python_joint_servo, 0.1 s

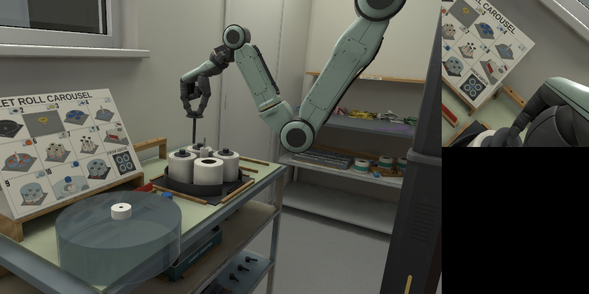R joints -14 18 131 -1 -111 1, 560 137 1155, 1 1 -100, 98 22 1, 7, tips 20 36 148, 22 70 150, 8 54 76, -13 52 67. Torso joints 773. Base. Camera -119 988 1342, 53 -80 -27, -82 -56 5
arm.servo_j([-0.244, 0.311, 2.281, -0.014, -1.934, 0.016])
arm.gripper.move(0.007)
arm.move_thumb(0.020, 0.036, 0.148)
arm.move_index(0.022, 0.070, 0.150)
arm.move_middle(0.008, 0.054, 0.076)
arm.move_ring(-0.013, 0.052, 0.067)
torso.move(0.773)
base.move(0.000, 0.000, 0.000)

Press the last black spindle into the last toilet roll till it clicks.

arm.servo_j([-0.239, 0.211, 2.384, -0.001, -1.949, 0.003])
arm.gripper.move(0.000)
arm.move_thumb(0.022, 0.050, 0.145)
arm.move_index(0.024, 0.056, 0.146)
arm.move_middle(0.008, 0.054, 0.077)
arm.move_ring(-0.013, 0.051, 0.068)
